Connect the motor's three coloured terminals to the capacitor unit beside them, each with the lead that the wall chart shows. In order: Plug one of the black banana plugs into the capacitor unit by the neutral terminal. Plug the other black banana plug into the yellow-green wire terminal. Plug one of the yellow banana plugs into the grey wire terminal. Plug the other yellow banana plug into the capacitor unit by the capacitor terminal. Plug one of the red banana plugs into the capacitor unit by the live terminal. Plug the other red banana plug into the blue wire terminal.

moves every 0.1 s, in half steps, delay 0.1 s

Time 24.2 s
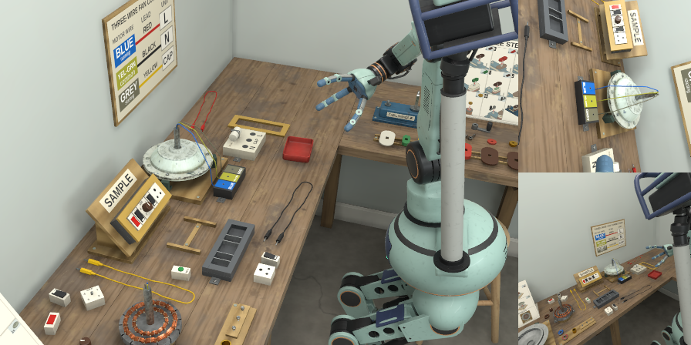C535 R555703623421540454440458568142t500418647i571541647m429541647e610632578

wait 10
Rt500501500i499500500m501500500
R496506499495502495500t500512500i490494500m510494500
R490512501487502489500
R484520500481502482500t500510499i491495499m509495499
R479526499478504479500t500507499i491495499m509495499
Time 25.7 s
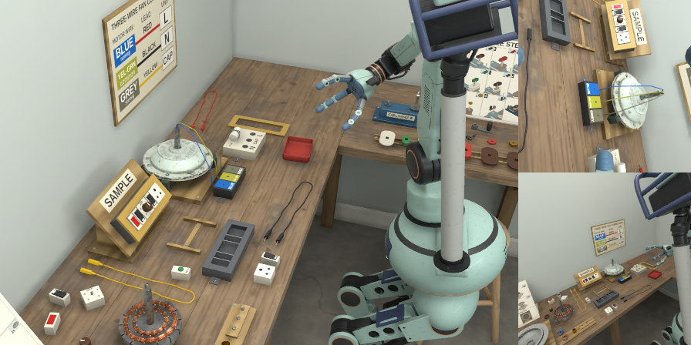C535 R554705622422541452438466571125t500429647i561535647m439535647e611632581

R479528497476506477500t500506500i490495500m510495500
R478528495475506474500t500505500i490494500m510494500
R476530496476506473500t500506500i489494500m511494500
R476532494476508473500t500507500i490494500m510494500
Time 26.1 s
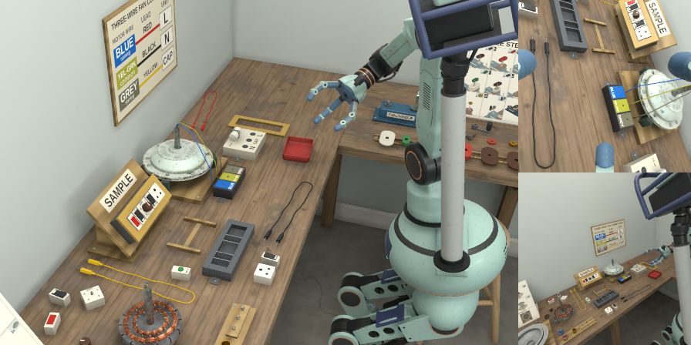C535 R549711621429546447437492577104t500437647i550529647m450529647e610631588

R475532492476508473500t500508500i490494500m510494500
R475532490478508473500t500508500i490494500m510494500
R474534488480508472500t500509500i490494500m510494500
R476536486480508470500t500509500i490494500m510494500
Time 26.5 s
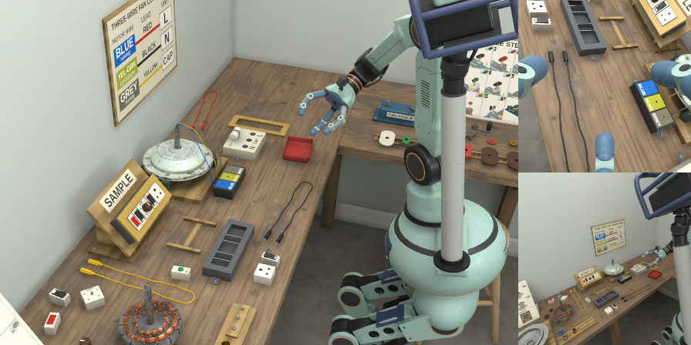C535 R543719619436550442443519580079t500446646i538522647m462522647e608632594

R475536484480508470500t500511500i490494500m510494500
R473536482482508470500t500512500i490494500m510494500
R474536480484510471500t500512500i489494500m511494500
R474536480484510471500t500512500i490494500m510494500
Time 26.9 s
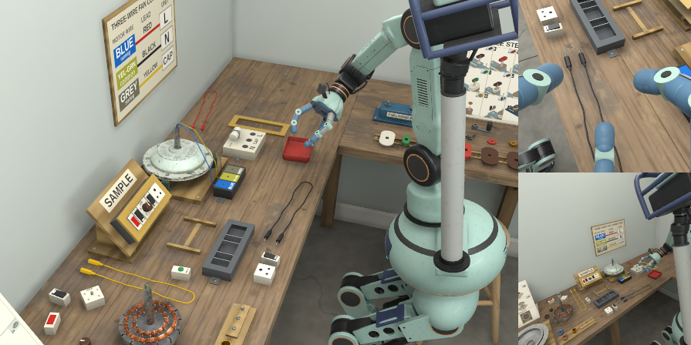C535 R538727615445555438455543578052t500460647i527515647m473515647e604633600

R474538478484510469500t500512500i495497500m505497500
R473540476486510469500t500512500i496498500m504498500
R474540472488510468500t500502499i495497498m505497498
R475540469488512468500t500509496i484491493m516491493
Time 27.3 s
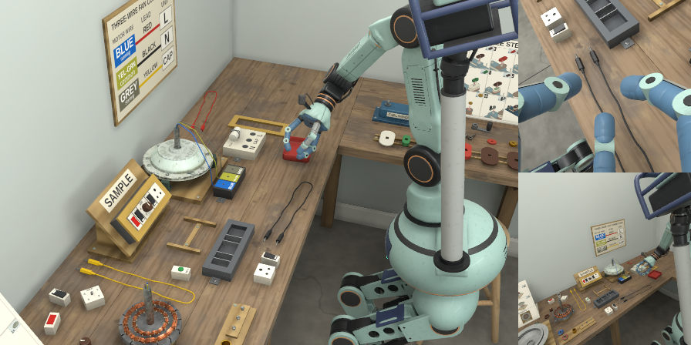C535 R532736610454560435473561575030t500475647i519511647m481511647e598635605

R475540467489512468500t500503500i497498499m503498499
R477542467491512467500t500512497i490494495m510494495
R476544463491512467500t500499502i508505503m492505503
R477544460492512469500t500499502
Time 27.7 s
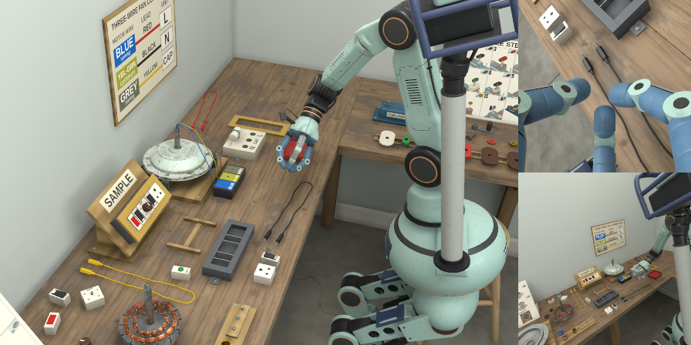C535 R527745602464565433496570571010t500482644i509505643m491505643e591638608

R479542458494514469500i509505504m491505504
R481538459496514470500t500499501
R485532467498510478500
R490524478498506484500
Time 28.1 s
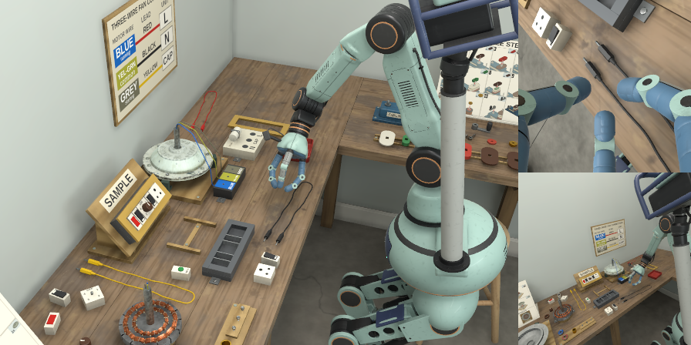C535 R523754593473570433519572567026t500479647i518510646m482510646e584641609

R495512489500504492500
hold
hold
R495514483496502501500
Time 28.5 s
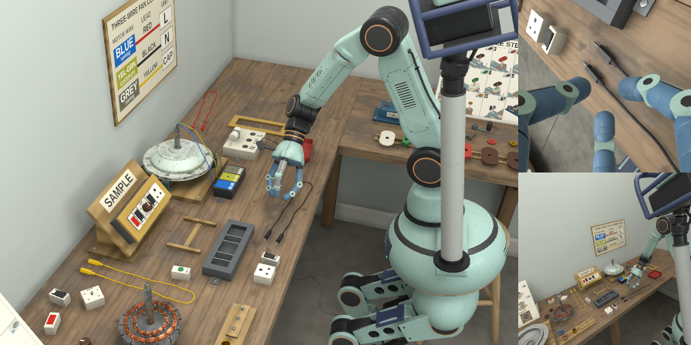C535 R522757591476571434525570566026t500479647i518510647m482510647e583642609

R488530464493502504500
R484542455493502504500
R485546450493504504500
R484548448491506504500
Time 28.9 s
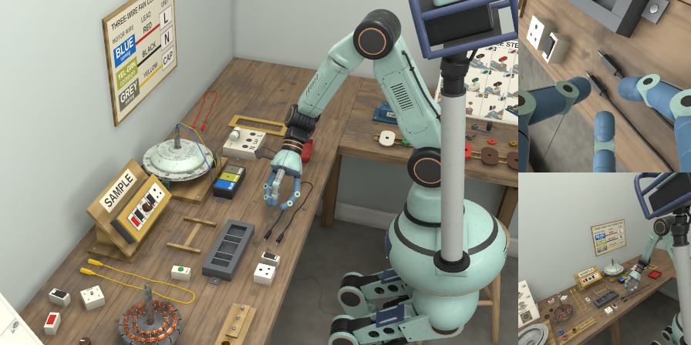C535 R519764583473567431524574563026t500479647i518510647m482510647e575647609

R485548452491504504500
R489546468
R494540483496502501500
R498532492498502501500
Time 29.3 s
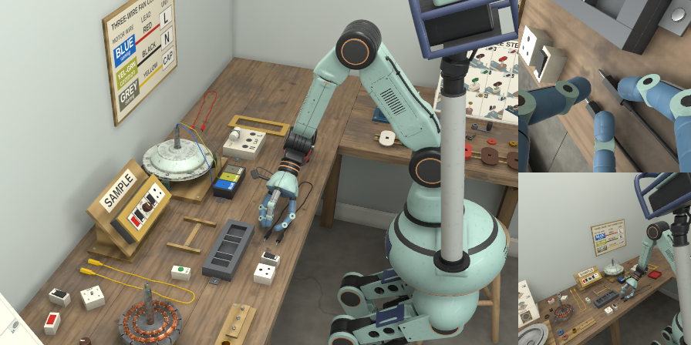C535 R517774574471563428524577558026t500479647i518510647m482510647e565654610

R499526496
R499520496t500505500i496501501m504501501
R498516494
Rt500506500i496505502m504505502
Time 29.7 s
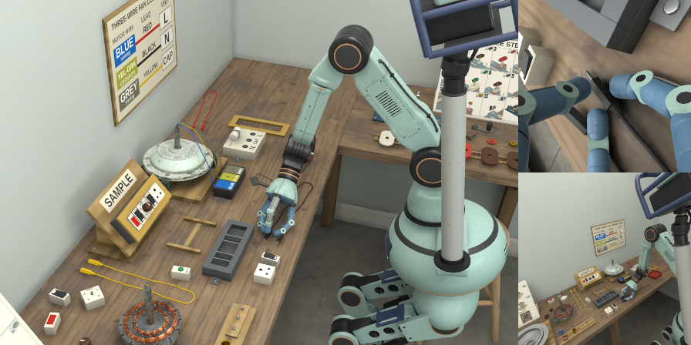C535 R517777574470563428524578558018t500481647i516502644m484502645e563656611

Rt500506500i496505502m505505502
Rt500505500i496506502m505505502
Rt500501500i496505502m505505502
Ri501508502m506505501
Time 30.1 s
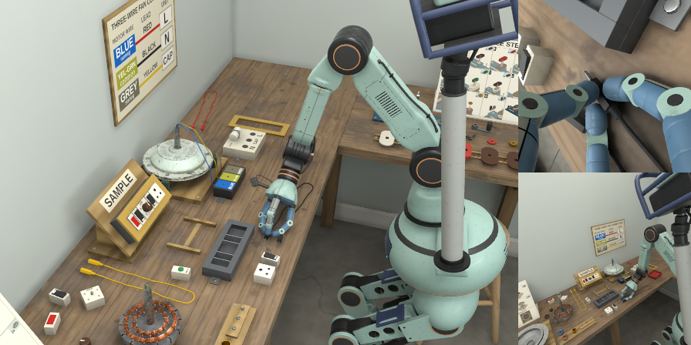C535 R517777574470563428524578558010t500486647i513500645m487499646e563656611

Rt500508496i493503498m509503497
hold
Rt500508497
hold
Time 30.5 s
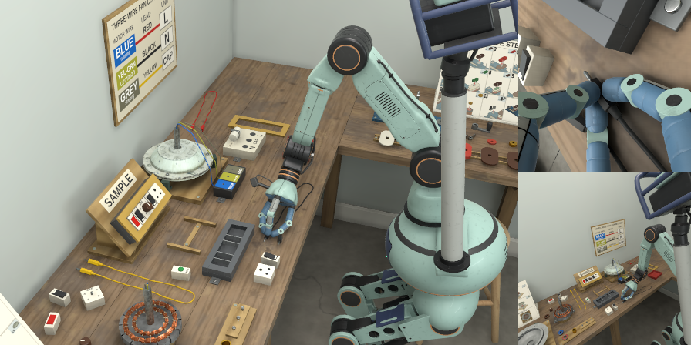C535 R517777573470563428524578558008t500487647i512500644m489499645e563656611

hold
R498494499i493503499
R499478498
R501462504
R505450511t500503498i493499497m507499497
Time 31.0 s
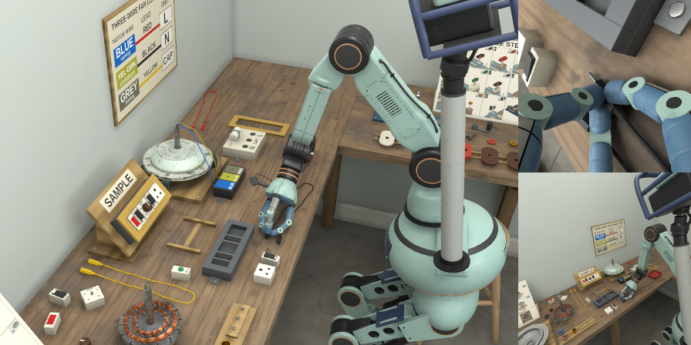C535 R517774573470563428525578558003t500492645i510503645m490503645e566653610

R507450513t500504498i492498496m509498496
R505460511t500504498i491497496
R502478508t500505498i490497495m511497495
R501492504t500505497i489496494m512496494
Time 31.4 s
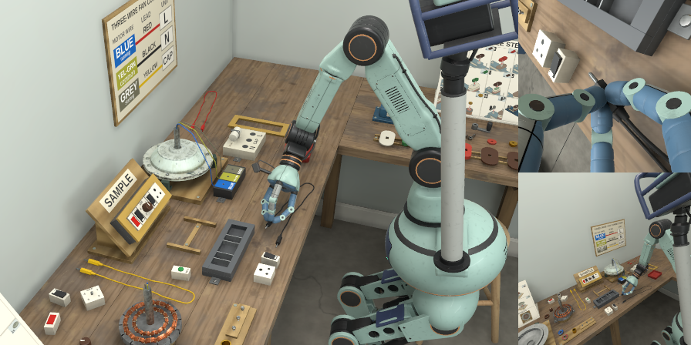C535 R518765576470563428525578558002t500493644i510503645m490503645e573647608

Rt500506497i488496494m513495493
Rt500504498i491497495m510497495
Rt500498501i498502499m503501499
Rt500501499i494499497m507499497
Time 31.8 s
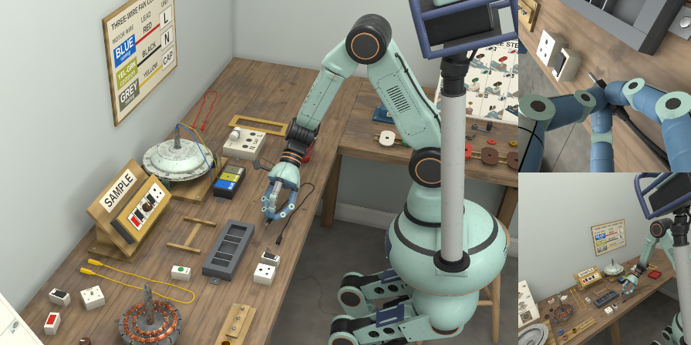C535 R518764576470563428524578558001t500494644i510503645m491503645e573647608

Rt500509494i484493490m517493489
Rt500511493i483492489
Rt500511494i482492489m519492488
Ri481492488m520492487
